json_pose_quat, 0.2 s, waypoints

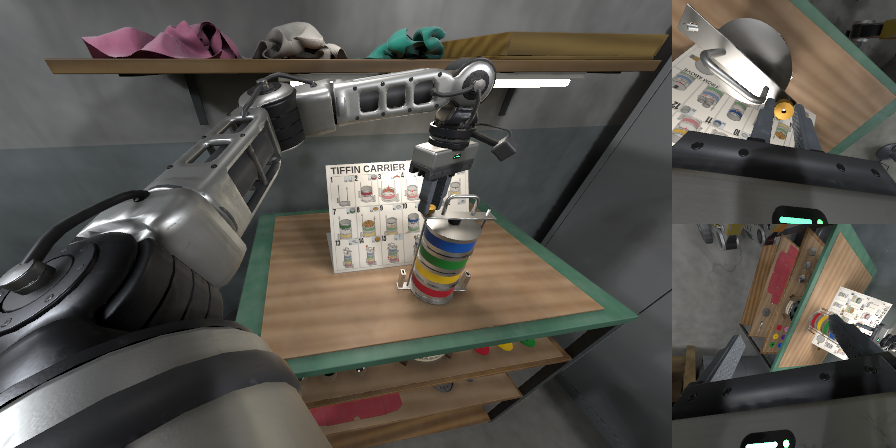R 222 -260 1267, 11 52 -85, -13 85 50, 110. L 499 233 1121, 0 0 -100, -98 22 0, 24. Base. Head 49 35. Camera 98 66 1353, 54 61 -58, 75 -66 0
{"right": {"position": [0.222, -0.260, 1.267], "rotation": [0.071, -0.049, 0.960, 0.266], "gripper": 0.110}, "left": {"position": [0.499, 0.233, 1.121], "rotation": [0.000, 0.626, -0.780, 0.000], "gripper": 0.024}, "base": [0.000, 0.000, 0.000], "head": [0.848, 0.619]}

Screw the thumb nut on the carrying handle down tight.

{"left": {"position": [0.500, 0.234, 1.121], "rotation": [0.001, 0.728, -0.686, 0.000], "gripper": 0.039}, "head": [0.847, 0.619]}
